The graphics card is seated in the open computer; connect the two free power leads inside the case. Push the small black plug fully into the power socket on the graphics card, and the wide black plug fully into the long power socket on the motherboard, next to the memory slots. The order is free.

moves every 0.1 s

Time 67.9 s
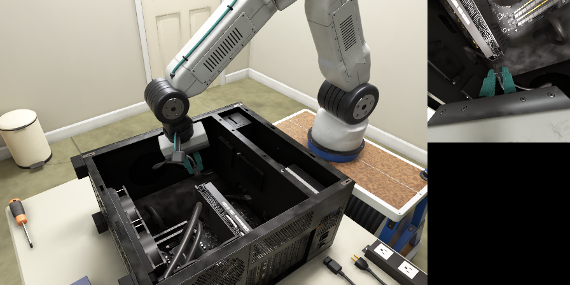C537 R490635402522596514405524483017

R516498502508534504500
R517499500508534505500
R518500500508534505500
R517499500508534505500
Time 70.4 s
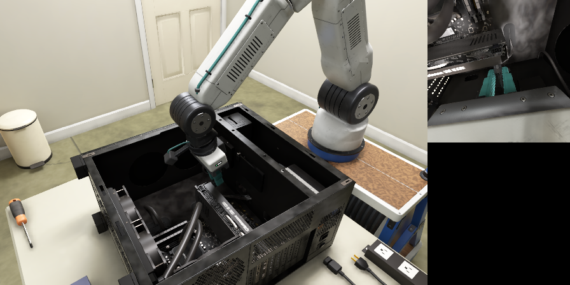C537 R503642398522596515446500584017

hold
R496498497498500502506
R495498497
R494499496
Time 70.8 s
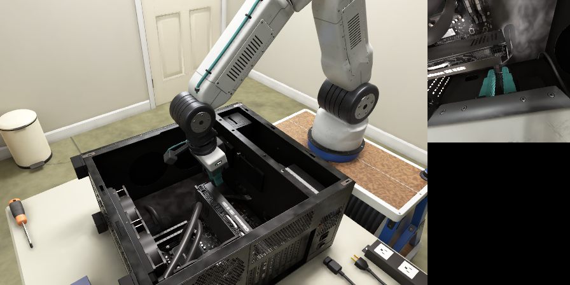C537 R502642398522597514446500584017

hold
R495500497
hold
hold
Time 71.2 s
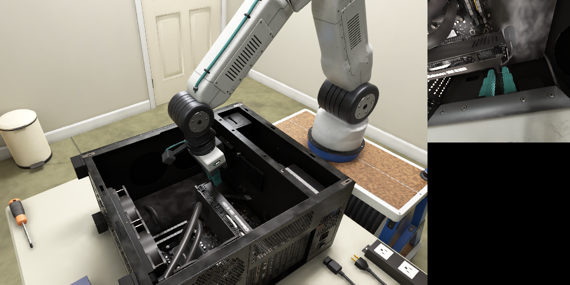C537 R502641397522597514446500584018

hold
R497500497499500502500
R496500497499500503500
R495500497498500503500
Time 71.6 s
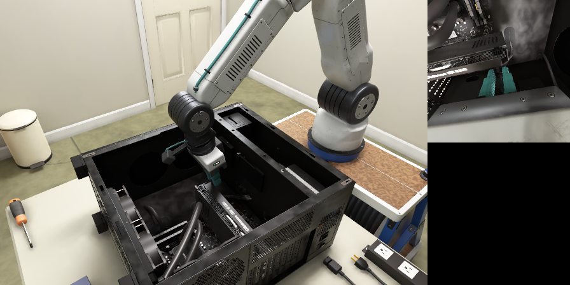C537 R501641397521597514446500584018

R495500497498500503500
R495500497498500503500
R496500497
hold
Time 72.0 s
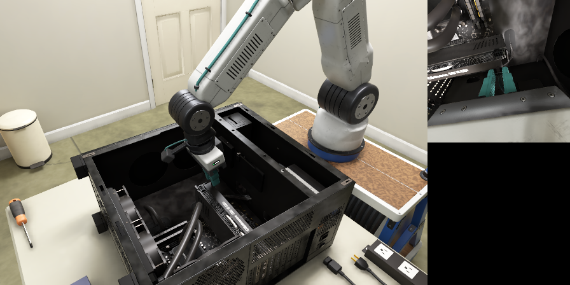C537 R500641397519597512446500584018

hold
hold
R498500498499501502490
hold
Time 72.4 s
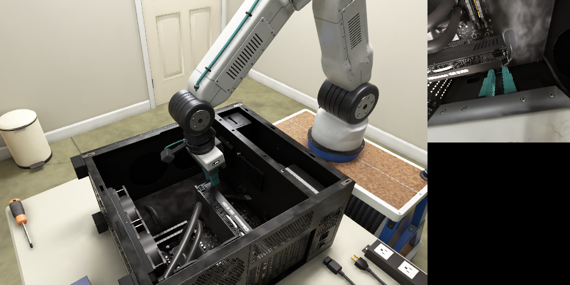C537 R500641396519598512447500585017

hold
hold
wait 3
R499499499
R501498500500500500500
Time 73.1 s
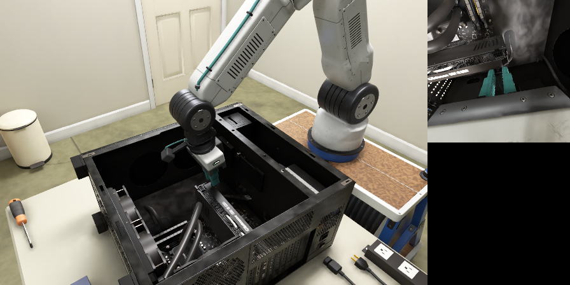C537 R500641396518598512447500585017

R501496501
R500494500
R496495499501500499500
R492498497
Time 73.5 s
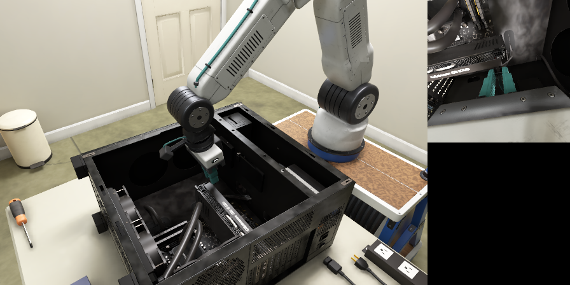C537 R499639396519597513447499584017

R488500496501500499500
R486500495501500499500
R487501495
R490502496
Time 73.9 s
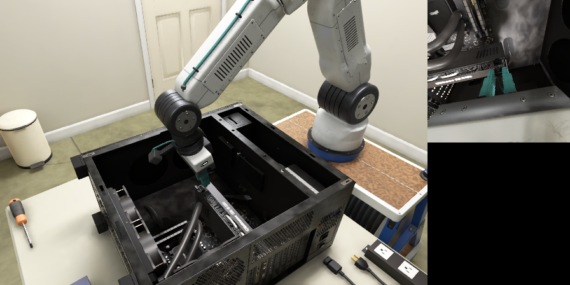C537 R494639394520597514446499584017

R494502497
R496503498
hold
hold
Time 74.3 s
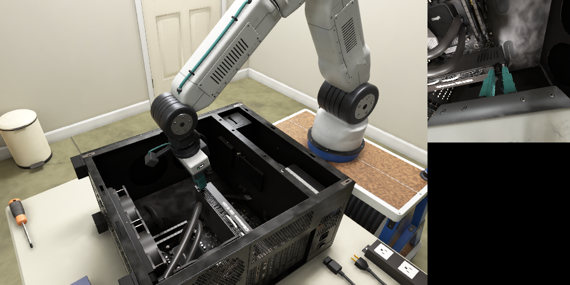C537 R492640393520597514446499584017

hold
R500499500501500499500
R500499499501499499500
R500500499501499499500
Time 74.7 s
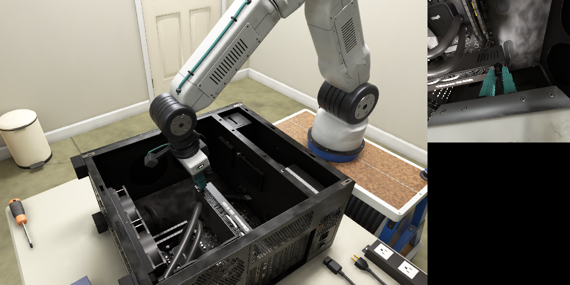C537 R492640393521597515446499584017

R500501500
hold
R500501500
R500502500
R500503500
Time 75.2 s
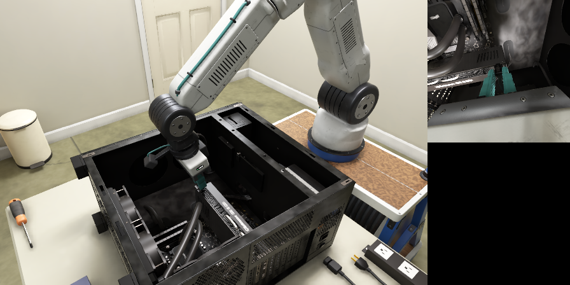C537 R492641393521597515445499584017

R500504500
hold
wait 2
R500501500
R500503500
